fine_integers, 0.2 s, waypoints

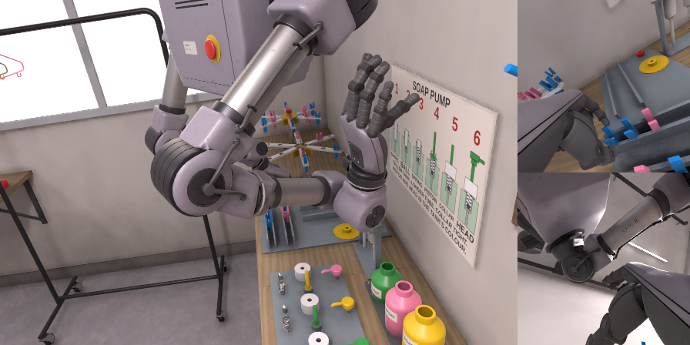R 70 -302 593, 60 -28 75, -75 12 65, 96, tips 15 -12 123, 26 105 124, 5 106 125, -16 106 122, -40 102 103. L 275 286 75, 0 0 -100, -93 37 0, 19, tips 15 -22 124, 22 -69 126, 5 -43 74, -11 -40 66, -27 -38 59. Base. Camera -421 -644 747, 49 75 -44, 79 -60 -14
7034,-30151,59268,7021,3471,12765,9600,1504,-1209,12305,2592,10548,12442,500,10636,12531,-1611,10622,12173,-3973,10204,10317,27471,28644,7501,17589,-26002,-1,1909,1474,-2224,12418,2248,-6948,12585,500,-4318,7415,-1129,-3987,6594,-2704,-3758,5944,0,0,0

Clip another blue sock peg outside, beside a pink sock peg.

7023,-30144,59239,7020,3470,12765,9600,1499,-1201,12307,2592,10539,12445,500,10631,12533,-1610,10615,12175,-3972,10200,10320,27462,28641,7175,17595,-26008,-9,617,1474,-3180,12418,2148,-6102,12585,500,-4319,7425,-1144,-4048,6542,-2713,-3787,5976,-31,-2,-4
